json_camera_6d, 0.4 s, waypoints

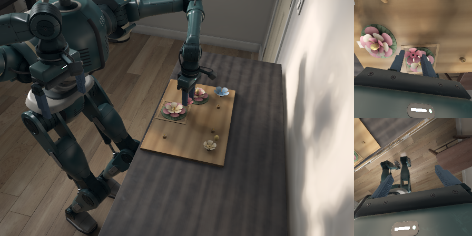R -283 -45 779, -5 74 67, -49 56 -67, 110. L 44 -74 1227, -4 75 66, -49 56 -67, 43. Base. Camera 832, 5 -74 -67
{"right": {"position": [-0.283, -0.045, 0.779], "rotation": [0.872, 0.360, -0.332, -0.487, 0.562, -0.669], "gripper": 0.110}, "left": {"position": [0.044, -0.074, 1.227], "rotation": [0.871, 0.350, -0.344, -0.489, 0.563, -0.666], "gripper": 0.043}, "base": [0.000, 0.000, 0.000]}

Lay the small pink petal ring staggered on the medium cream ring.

{"right": {"position": [-0.283, -0.045, 0.779], "rotation": [0.872, 0.360, -0.332, -0.487, 0.562, -0.669], "gripper": 0.110}, "left": {"position": [-0.007, -0.064, 1.221], "rotation": [0.856, 0.372, -0.359, -0.515, 0.547, -0.660], "gripper": 0.043}, "base": [0.000, 0.000, 0.000]}
